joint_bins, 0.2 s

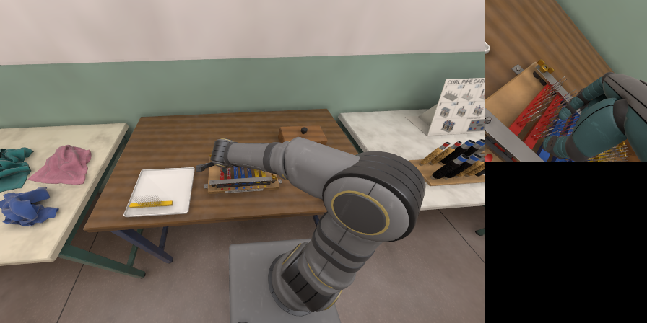R joints 53 9 91 123 -53 37 72, 424 194 123, 0 0 -100, 100 3 0, 14, tips 13 20 105, 13 58 106, 6 36 58. Torso joints 508. Base. Head -4 50. Camera 15 154 636, 64 -5 -76, -7 -100 0

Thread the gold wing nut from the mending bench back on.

168 153 149 135 112 124 106 48 128 128 128 128 128 128 127 128 129 128 128 128 128 128 128
